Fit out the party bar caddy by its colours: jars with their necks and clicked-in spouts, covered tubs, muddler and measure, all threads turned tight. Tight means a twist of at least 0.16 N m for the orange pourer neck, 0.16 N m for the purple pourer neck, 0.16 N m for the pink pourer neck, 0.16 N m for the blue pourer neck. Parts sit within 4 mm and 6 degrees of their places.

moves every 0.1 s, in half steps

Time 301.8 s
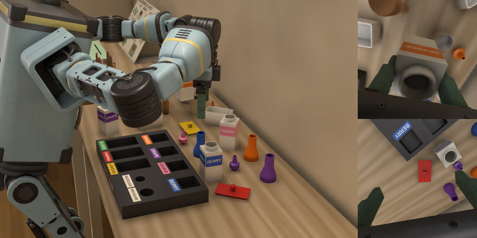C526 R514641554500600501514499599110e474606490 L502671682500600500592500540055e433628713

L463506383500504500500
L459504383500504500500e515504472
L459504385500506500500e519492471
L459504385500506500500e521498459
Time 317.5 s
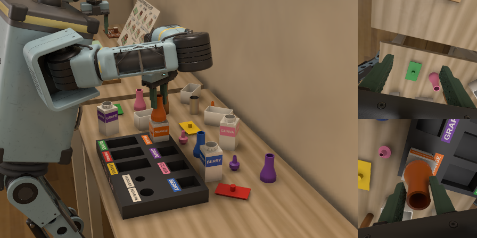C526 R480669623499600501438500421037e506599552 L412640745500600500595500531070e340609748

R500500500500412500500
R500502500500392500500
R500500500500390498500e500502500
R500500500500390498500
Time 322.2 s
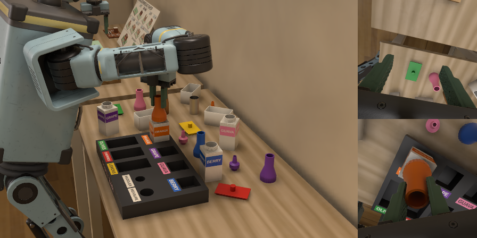C526 R480669623498600500582501443028e507600552 L412640745500600500595500531070e340609748

R502500502502602498500
R502500502502602498500e498494500
R502500502502600498500
R502500500502602500500
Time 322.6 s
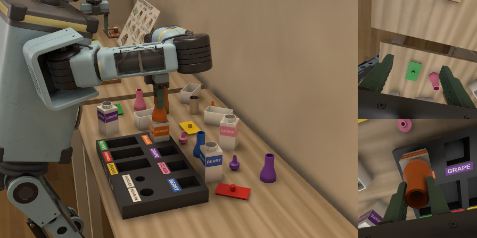C526 R480669623499600501520501402028e506600552 L412640745500600500595500531070e339609748

R502502500500602500500e500496500
R502502500500602500500
R500502502500602500500
R500502500500594498510
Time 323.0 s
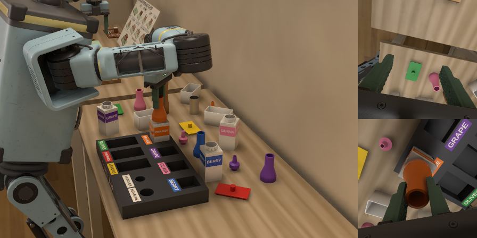C526 R480670623499600501447500415028e507599552 L412640745500600500595500531070e339609748

R500500500500560498508
R502500500
hold
hold
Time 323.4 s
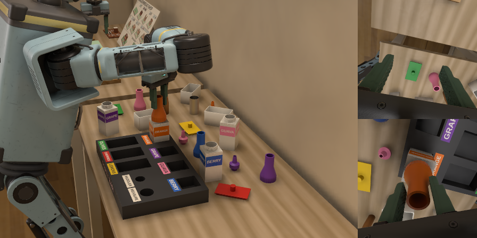C526 R480670623499600501433500426036e507600552 L413640745500600500595500531070e339609748

hold
R500500500500492500500e500494500
R500500500500456500500e500494500
R498500500500416500500
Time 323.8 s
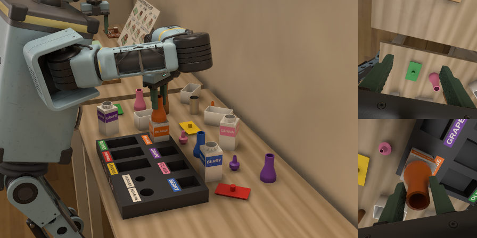C526 R480670623499600501451500413036e507599552 L412640745500600500595500531070e340609748

R500500500500398500500
R500500500500394500500e500502498
R500500500500394500500
R500500500500394500500
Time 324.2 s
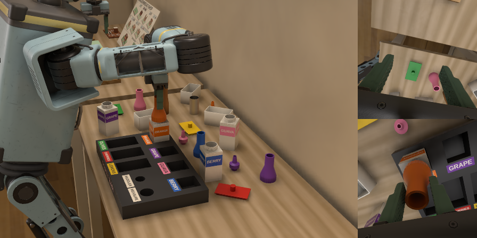C526 R480670623499600501528501404036e507600552 L412640745500600500595500531070e339609748

R500502500500394500500e500502500
R500500500502394498500
R500500500502394498500
R500500500500394500500
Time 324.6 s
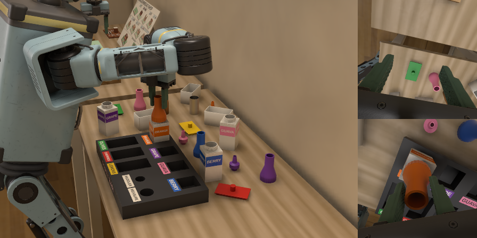C526 R480670623499600501589501454036e507601551 L412640745500600500595500531070e339609748

R500500500498394500500e500498504
R500500500500394498500
R500500500500394498500
R500500500500394500500e500500500
